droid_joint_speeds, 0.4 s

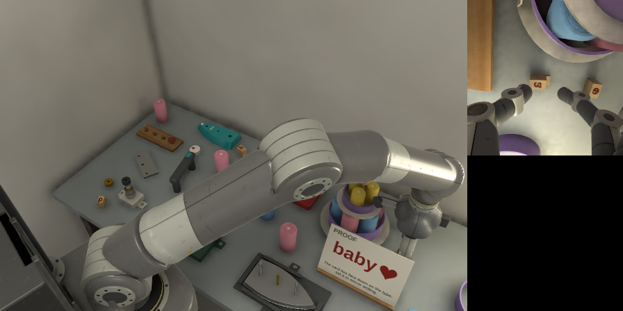R joints 36 50 20 80 -32 60 -54, 668 -250 59, 5 3 -100, 91 42 5, 37, tips 0 -31 176, 30 124 157, 0 29 178, -30 124 157. Torso joints 732. Base. Camera -18 -474 996, 43 57 -70, 77 -64 -5

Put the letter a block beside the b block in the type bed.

[0.02, -0.02, 0.00, 0.06, 0.01, -0.05, 0.01, 0.76, 0.000, 0.000, 0.000, 0.000, 0.000, 0.000, 0.000, 0.000, 0.000, 0.000, 0.000, 0.000, 0.000, 0.000, 0.000, 0.000]
